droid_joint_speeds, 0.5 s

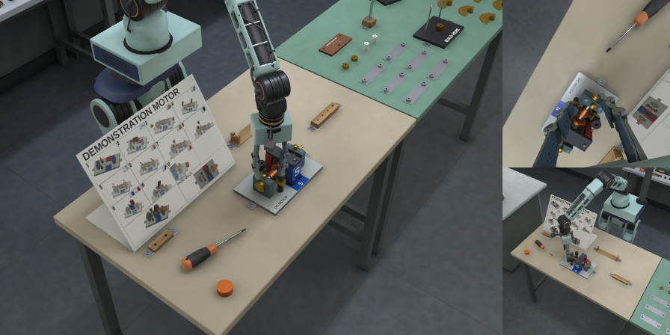R joints 0 49 -19 83 19 52 15, 588 -122 128, -1 1 -100, -65 -76 0, 53. Torso joints 413. Base. Camera 1270 -1074 1301, -44 56 -71, 79 62 0

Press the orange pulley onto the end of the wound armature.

[0.52, 0.49, -0.11, -0.81, 0.54, 0.61, 1.13, 0.61, 0.000, 0.000, 0.000, 0.000]
